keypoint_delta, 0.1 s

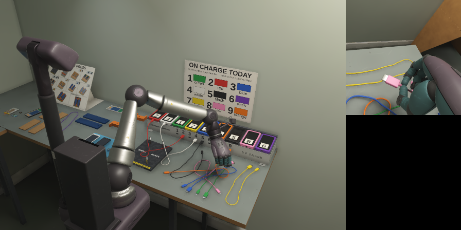R 247 890 1097, 15 99 5, 26 0 -96, 0, tips 18 40 106, 19 55 107, 6 43 70, -10 41 63, -22 40 56. Base. Camera 1802, 0 49 87, 100 0 0

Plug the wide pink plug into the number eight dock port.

R496501559498497513510497518t500503498i500497498m500500498r500500499l501500499 B500500500
